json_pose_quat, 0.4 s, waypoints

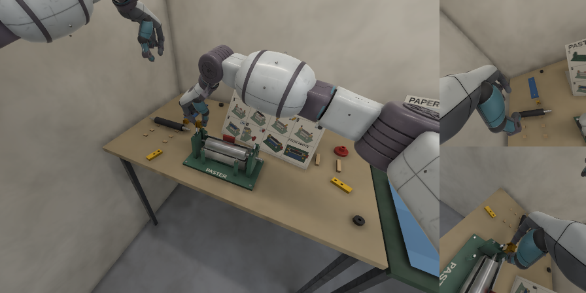R 814 174 962, 15 -15 -98, 33 94 -10, 8, tips 21 39 152, 24 78 154, 9 55 79. L 915 345 1166, 0 0 -100, -100 0 0, 37, tips 23 -19 142, 23 -98 143, 9 -54 93. Base. Head 8 41. Camera 233 12 1356, 75 11 -66, 14 -99 0
{"right": {"position": [0.814, 0.174, 0.962], "rotation": [0.090, 0.162, 0.981, -0.064], "gripper": 0.008, "thumb": [0.021, 0.039, 0.152], "index": [0.024, 0.078, 0.154], "middle": [0.009, 0.055, 0.079]}, "left": {"position": [0.915, 0.345, 1.166], "rotation": [0.000, -0.707, 0.707, 0.001], "gripper": 0.037, "thumb": [0.023, -0.019, 0.142], "index": [0.023, -0.098, 0.143], "middle": [0.009, -0.054, 0.093]}, "base": [0.000, 0.000, 0.000], "head": [0.140, 0.716]}

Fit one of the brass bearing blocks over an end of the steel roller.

{"right": {"position": [0.813, 0.173, 0.948], "rotation": [0.083, 0.176, 0.980, -0.049], "gripper": 0.000, "thumb": [0.023, 0.054, 0.148], "index": [0.026, 0.064, 0.150]}, "left": {"position": [0.915, 0.344, 1.166], "index": [0.023, -0.098, 0.144]}}
